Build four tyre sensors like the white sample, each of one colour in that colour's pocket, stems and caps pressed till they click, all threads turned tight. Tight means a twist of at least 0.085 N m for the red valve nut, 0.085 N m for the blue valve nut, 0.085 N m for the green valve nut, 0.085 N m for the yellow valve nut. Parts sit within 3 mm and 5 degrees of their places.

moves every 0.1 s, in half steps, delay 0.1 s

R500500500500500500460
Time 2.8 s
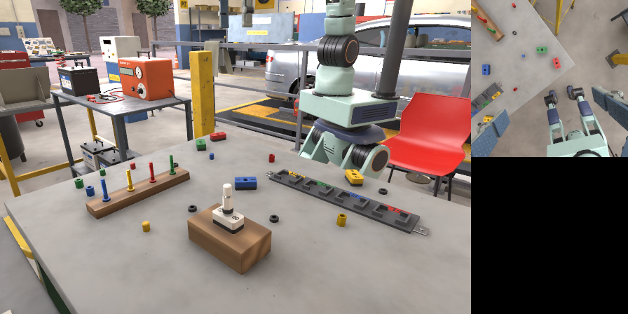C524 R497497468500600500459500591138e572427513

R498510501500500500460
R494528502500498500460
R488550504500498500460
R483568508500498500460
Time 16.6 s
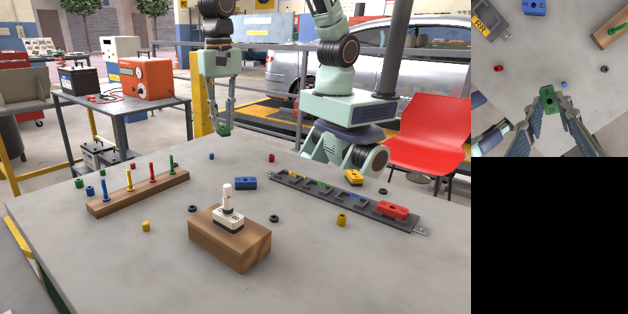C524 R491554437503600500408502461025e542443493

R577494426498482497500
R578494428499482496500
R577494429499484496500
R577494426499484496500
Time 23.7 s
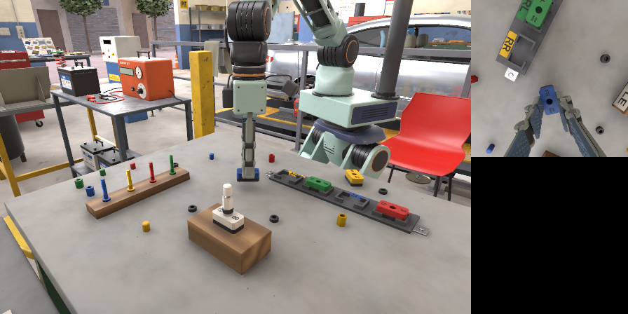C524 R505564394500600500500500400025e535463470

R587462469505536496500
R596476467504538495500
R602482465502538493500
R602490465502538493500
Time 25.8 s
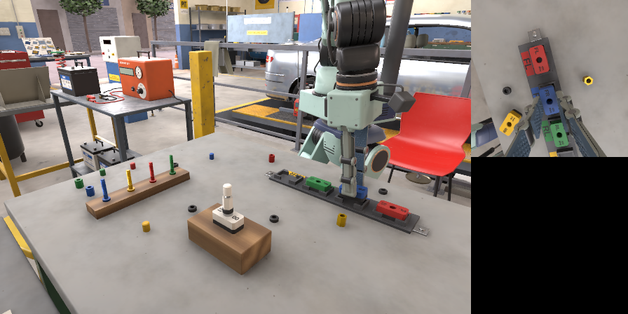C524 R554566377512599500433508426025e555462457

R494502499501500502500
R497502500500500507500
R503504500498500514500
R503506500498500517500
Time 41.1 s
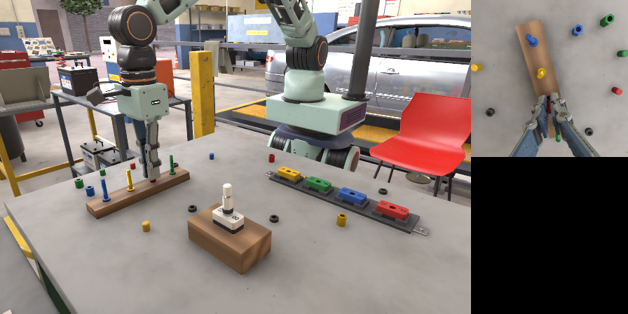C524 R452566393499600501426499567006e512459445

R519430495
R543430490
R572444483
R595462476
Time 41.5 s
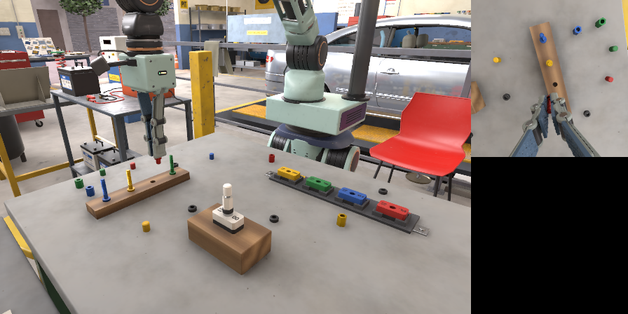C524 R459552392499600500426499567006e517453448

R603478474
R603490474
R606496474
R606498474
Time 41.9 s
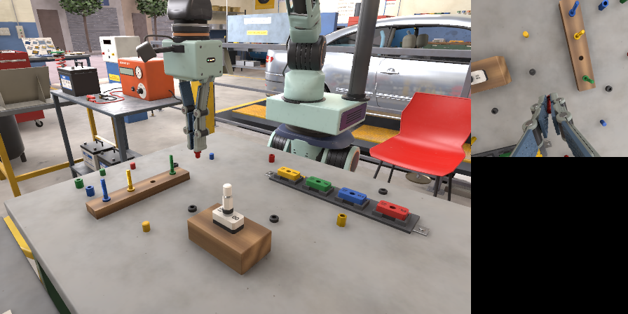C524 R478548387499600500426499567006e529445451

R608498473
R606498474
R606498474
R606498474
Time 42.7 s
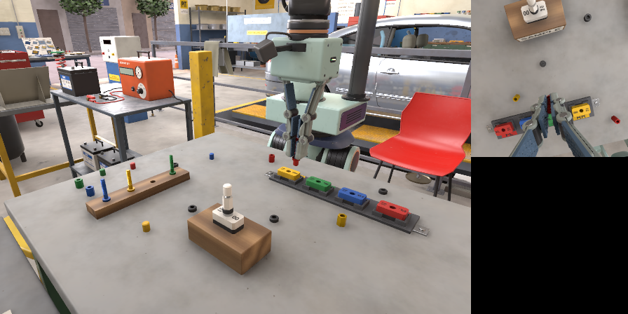C524 R528547374499600501426499567006e548441452

R606500474
R605504473
R603512474e543514480
R596522477e541518478
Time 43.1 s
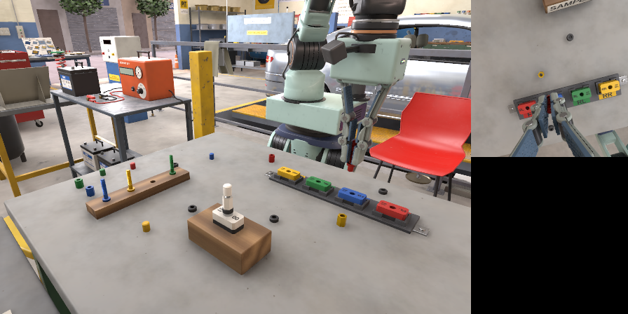C524 R551548369499600500426499567006e556442449

R581532481
R557542486
R534548489
R516544495
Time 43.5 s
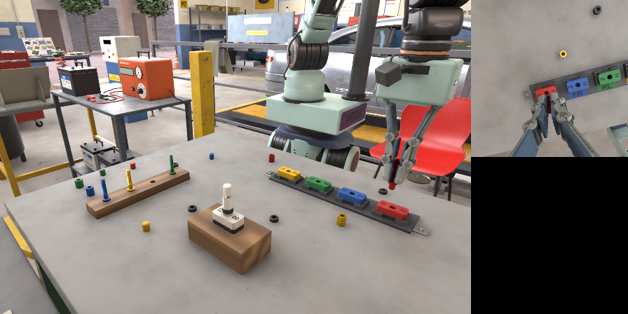C524 R567556365499600500426499567006e564446444

R504534499
R500520500499500498500
hold
hold
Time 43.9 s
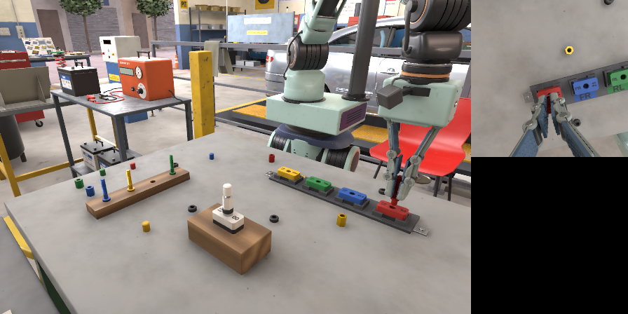C524 R568562365500600500426500567006e564449441

R500500500
hold
R500502500
R500504500501500502500
R500512500
R500520500
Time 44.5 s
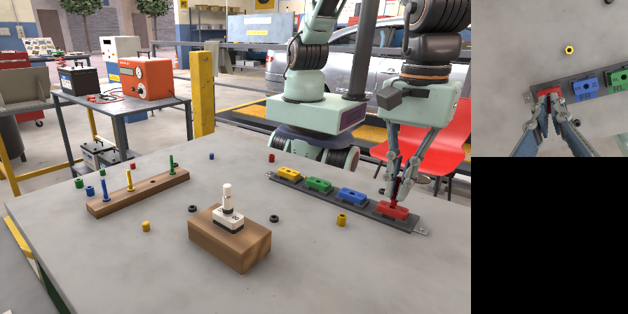C524 R568562365500600500426500567006e565449441

R500522500
R500522500
R500522500
R500528500
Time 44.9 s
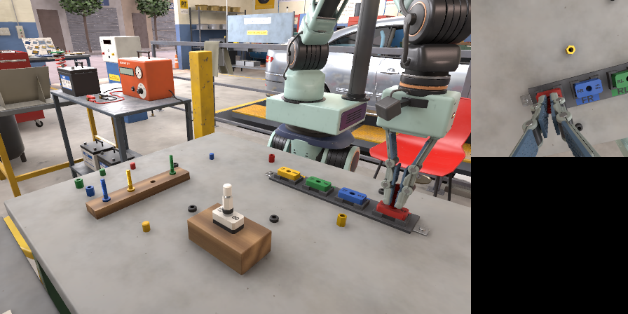C524 R568566364499600500426500567006e565451439

R501532502
hold
R501516502
R501500502
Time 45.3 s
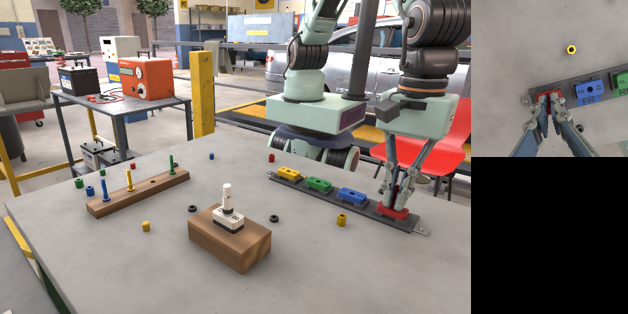C524 R568567364499600499426500567006e565451439

R501492502
hold
R500494500
hold
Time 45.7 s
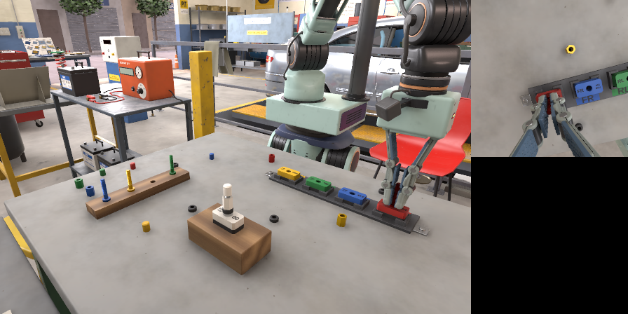C524 R568566365499600500426499567006e565451440

hold
hold
R500504500
R500508500
hold
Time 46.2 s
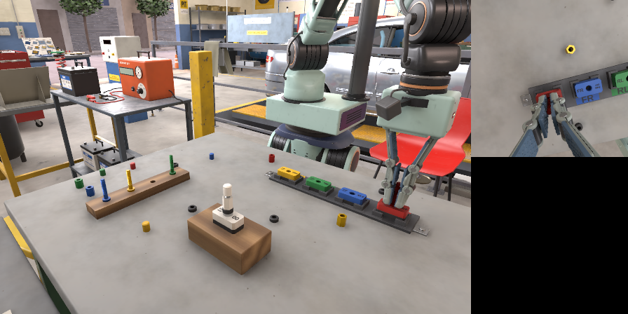C524 R568566365499600500426499567006e565451440

hold
hold
R500500500500500500521
hold
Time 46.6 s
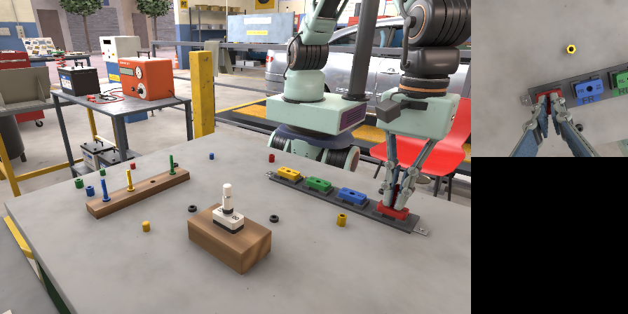C524 R568567365499600500426499567006e565451439

hold
R500502500
hold
hold
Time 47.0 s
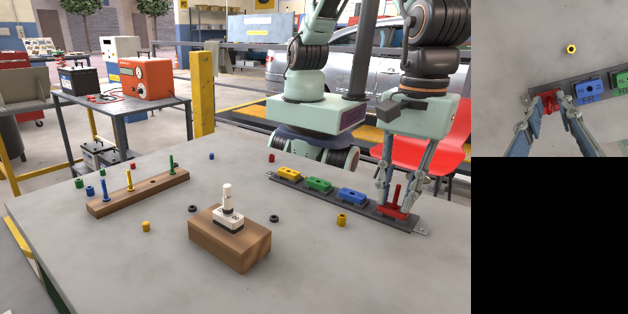C524 R568567365499600500426499567027e565451439

R500490500
R500472500
R498450501
R497430500
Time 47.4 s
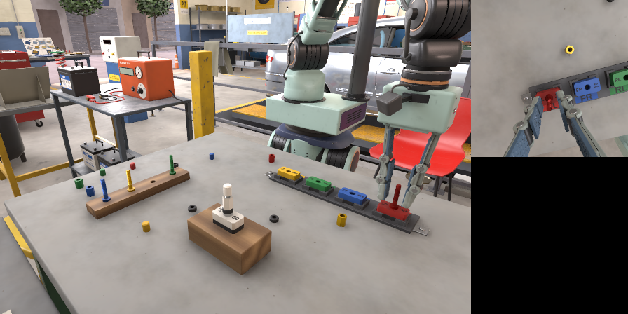C524 R568563365499600500426499567027e565450440

R481424502
R451426502
R424442505
R408462508
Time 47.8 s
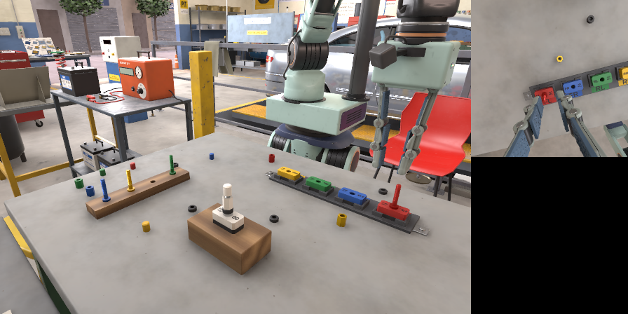C524 R561547365499600500426500567027e562445446

R398480508
R395492507
R392496507
R395498507
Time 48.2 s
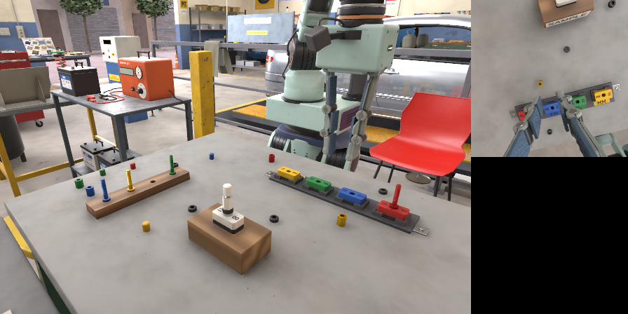C524 R539543367500600500426500567027e553443448

R398500508
R398502508
R395502507
R395502507
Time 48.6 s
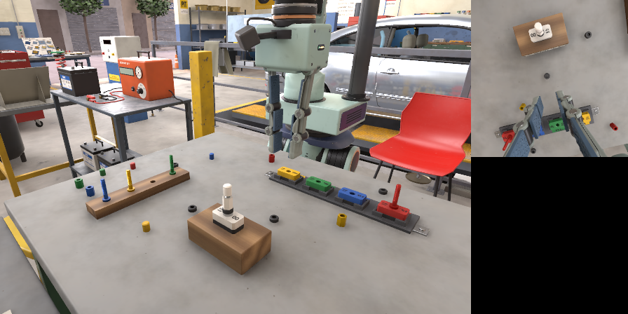C524 R516543369500600501426499567027e545444447

R395500507
R395500507
R395500507
R395500507
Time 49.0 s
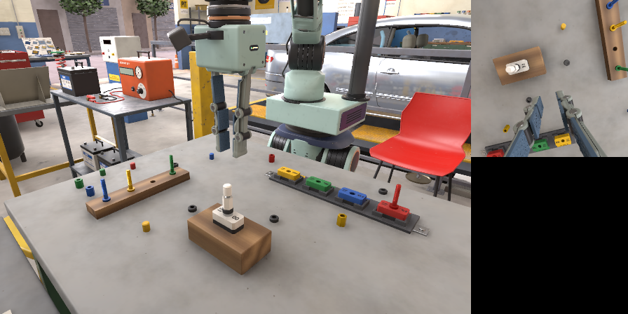C524 R493543370500600501426499567027e535449444

R395502507
R393502509
R395502507
R396502506
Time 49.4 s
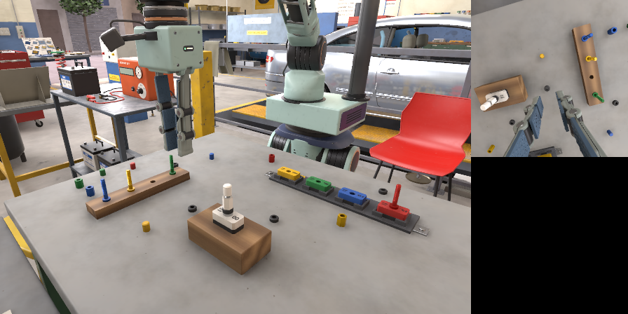C524 R469543372500600501426499567027e523456441

R398506508
R395512507
R402526507
R411544505
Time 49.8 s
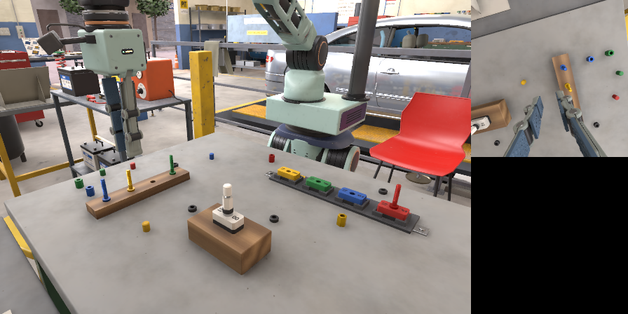C524 R450544373500600501426499567027e508470438

R432558504
R461568502
R484568499
R497560500
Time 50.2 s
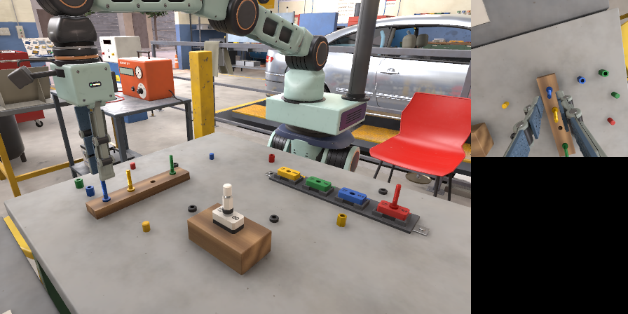C524 R435557374500600501426499567027e496490437

R499548498
R500532497
R502520499
R500508500
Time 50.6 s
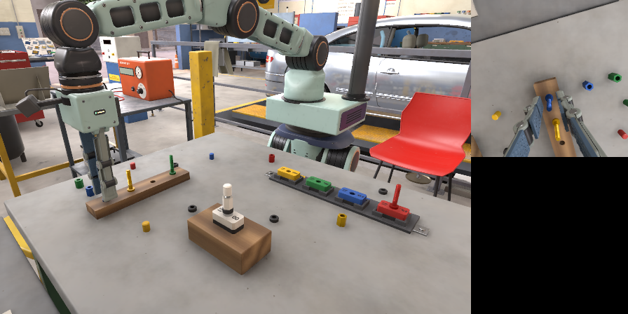C524 R435566374500600501426499567027e497491436

hold
R500500500
hold
hold
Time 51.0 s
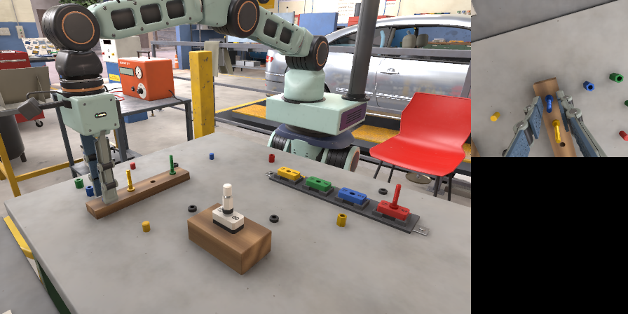C524 R435568374499600501426499567027e497491436

R500500500500500500473
hold
hold
hold
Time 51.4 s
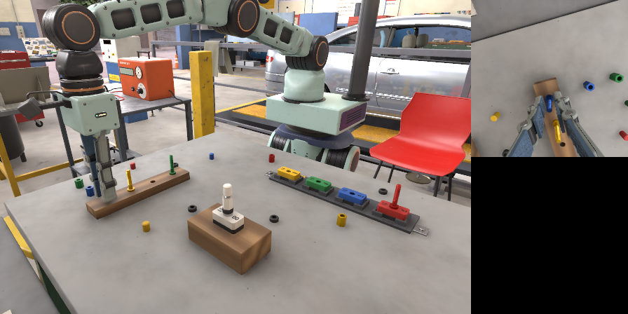C524 R435568374499600501426499567012e497491436

hold
hold
R500492500
R500474500
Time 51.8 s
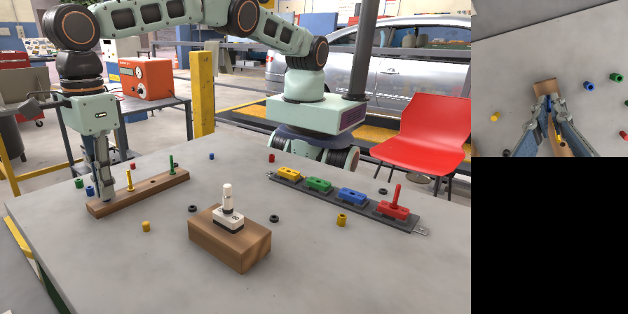C524 R435568374499600501426499567006e497491436

R502452499
R506434501
R521424501
R550422502
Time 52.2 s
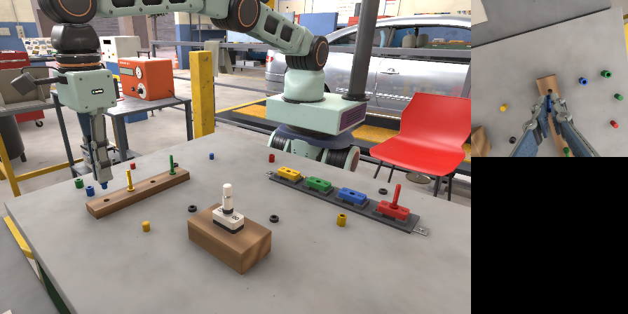C524 R436556374499600501426499567006e497488437

R575436503
R592456502e576400510
R600476502
R605488503
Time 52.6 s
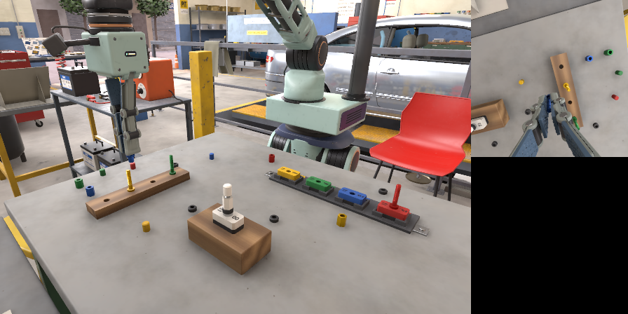C524 R450545375499600500426499567006e509468439

R605498503
R604502504
R605504503
R605502503
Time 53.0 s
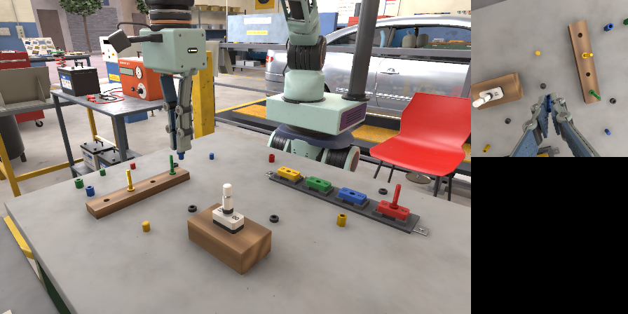C524 R473544375499600500426499567006e525453444

R604504501
R604504501
R605504503
R604502504
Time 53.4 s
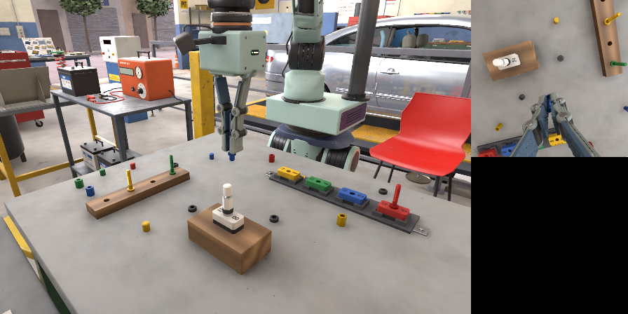C524 R496544376499600500426499567006e536445448

R605504503
R605504503
R604504501
R604506501
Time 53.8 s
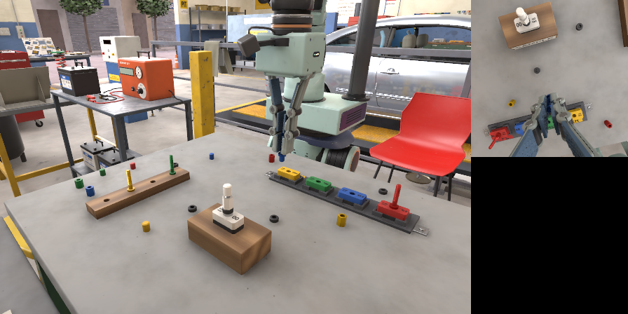C524 R522545376499600500426499567006e546440452

R602512502
R601518504
R592526502
R577536502
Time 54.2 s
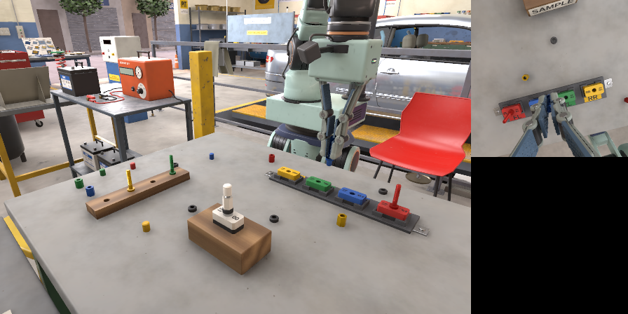C524 R544549377499600500426499567006e554439454

R554546502
R530548500
R514542499
R506534501499500498500
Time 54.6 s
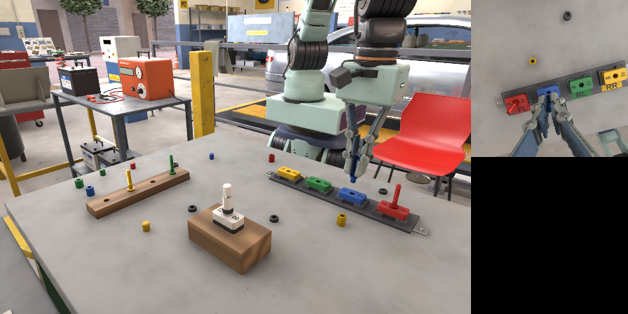C524 R554558377499600501426499567006e558441451

R501520502
R500508500
hold
hold
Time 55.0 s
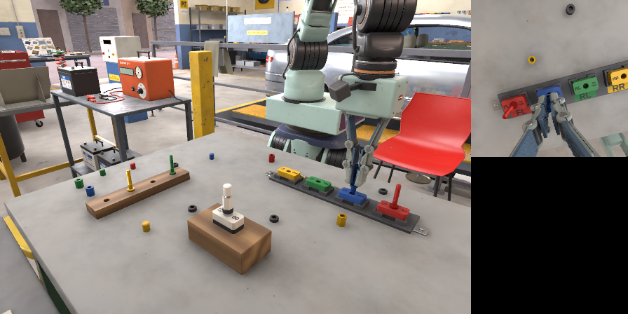C524 R555562377500600500426500567006e558442449

hold
R498502501
R497506500
R499514498
R500522500
R500524500
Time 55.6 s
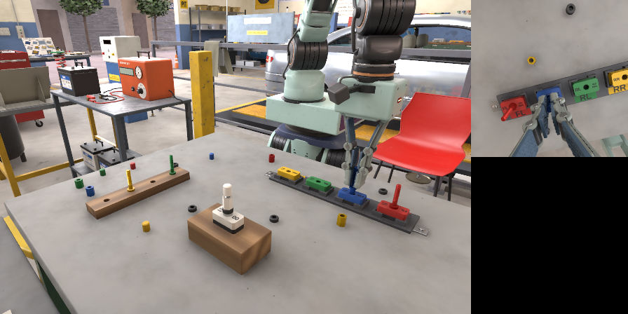C524 R555564377500600500426500567006e558443448

R500522500
R500524500
R500530500
R500528500
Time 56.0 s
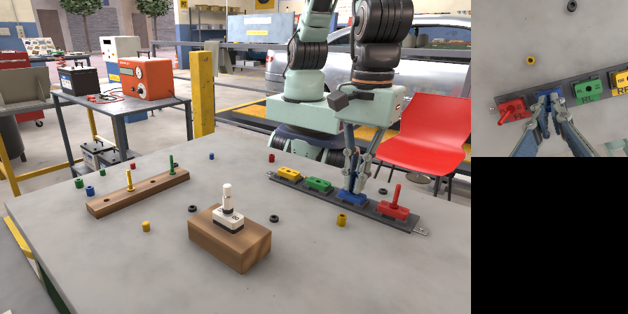C524 R555566377500600499426500567007e558444447

R500522500
R500508500
R500494500
R500492500
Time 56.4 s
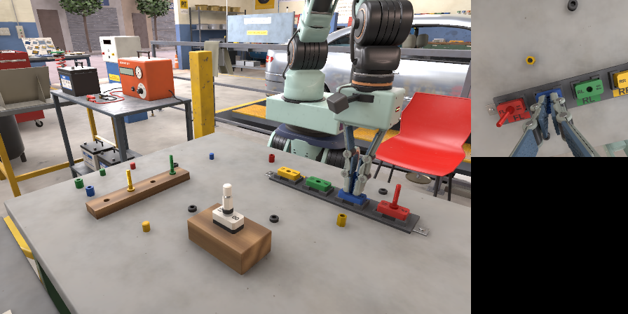C524 R555567377500600499426500567006e558444447

R500492500
hold
hold
R500504500
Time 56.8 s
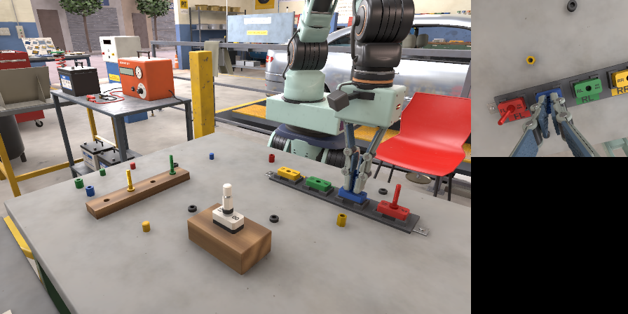C524 R555566377500600500426500567006e558443448

R500508500
R500508500
hold
hold
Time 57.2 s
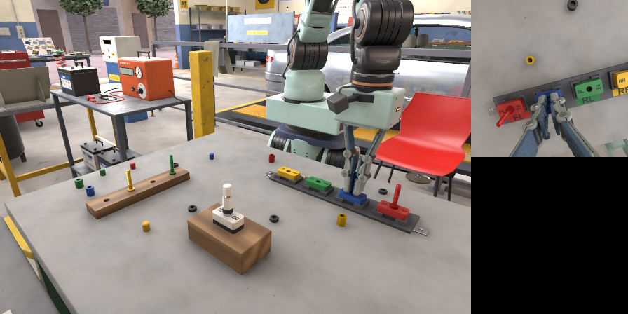C524 R555567377500600500426500567006e558444447

R500502500500500500521
hold
hold
hold
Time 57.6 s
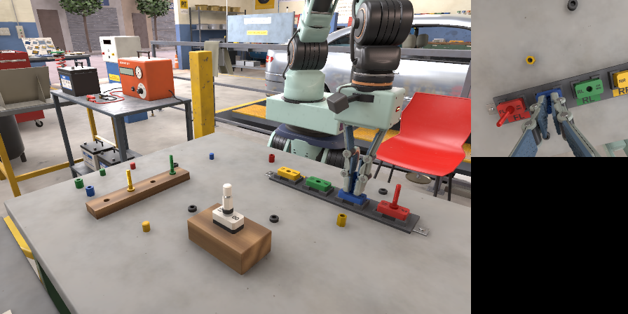C524 R555567377500600500426500567012e558444447

hold
hold
R500490500
R500472500
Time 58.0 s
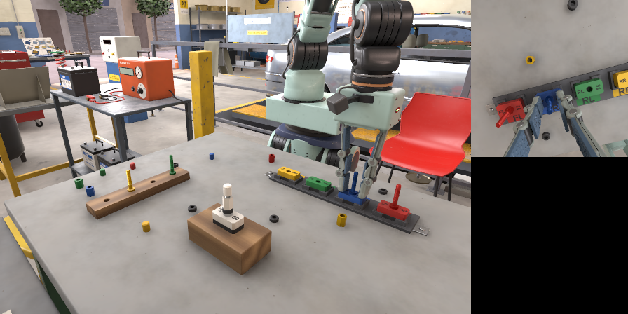C524 R555567377500600500426500567027e558444447

R499450498
R499432498
R484424505
R457426513
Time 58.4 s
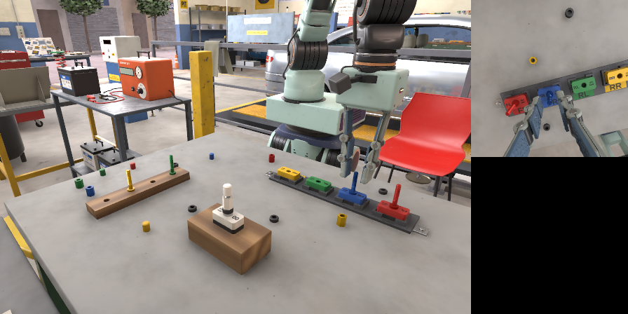C524 R555559377500600500426500567027e558440452

R429440519
R413462524
R405480527
R401490528
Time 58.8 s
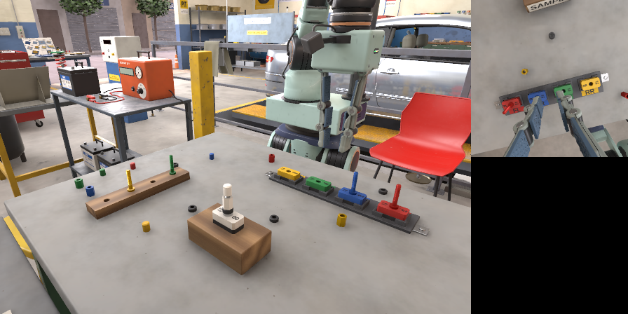C524 R541544381500600500426500567027e553436459

R398496528
R398500528e477502500
R399500526
R401500525
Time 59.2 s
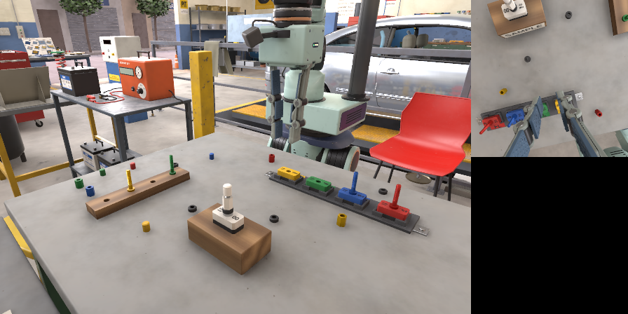C524 R519543387500600500426500568027e547435461

R398500528
R399500529
R401502528
R398504528
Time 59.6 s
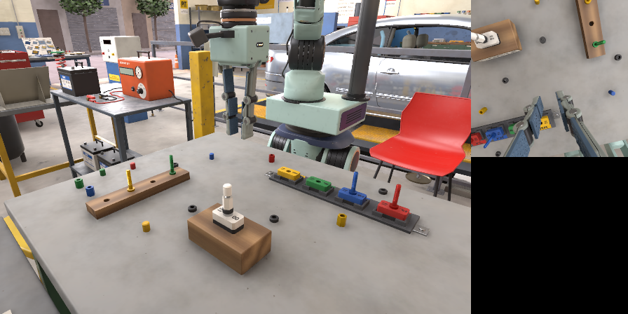C524 R497543393500600500426500567027e540437461

R399508526
R401514528
R407526526
R414542523
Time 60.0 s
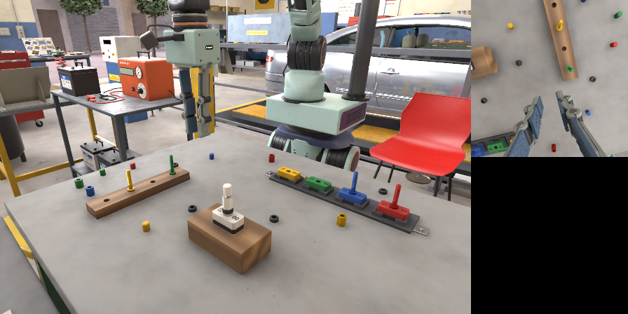C524 R477544398500600500426500567027e530440458

R437558516
R469568509
R491568502
R500558500
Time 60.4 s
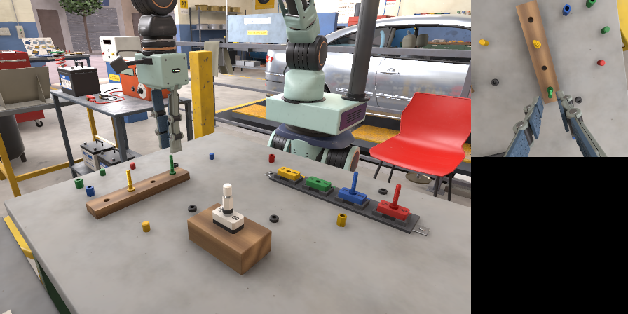C524 R461556403501600500426500567027e521447454

R500546500
R502532499
R503520500
hold
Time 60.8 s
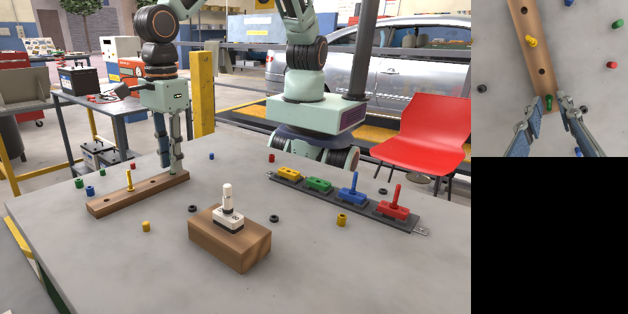C524 R461566403500600500426500567027e518451450

hold
hold
R500500500500500500473
hold
